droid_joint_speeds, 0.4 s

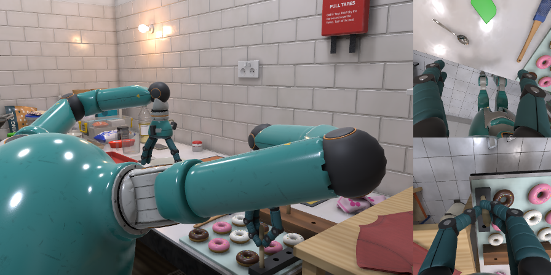R joints 110 114 -70 141 108 -83 -21, 341 -320 859, 1 1 -100, 28 96 1, 0, tips 0 -8 145, 12 4 145, -12 9 147. L joints 131 64 -76 100 -72 97 -24, 509 134 940, 0 0 -100, 0 -100 0, 126, tips 0 75 145, 12 -74 147, -12 -74 147. Torso joints 327. Base. Camera -360 -654 1246, 81 56 -19, 57 -82 -2

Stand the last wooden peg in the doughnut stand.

[0.03, 0.01, 0.05, -0.02, 0.06, -0.06, -0.01, 1.00, 0.000, 0.000, 0.000, 0.000, 0.000, 0.000, 0.000, 0.000, 0.000, 0.00, 0.00, 0.00, 0.00, 0.00, 0.00, 0.00, 0.00, 0.000, 0.000, 0.000, 0.000, 0.000, 0.000, 0.000, 0.000, 0.000, 0.000, 0.000, 0.000, 0.000]
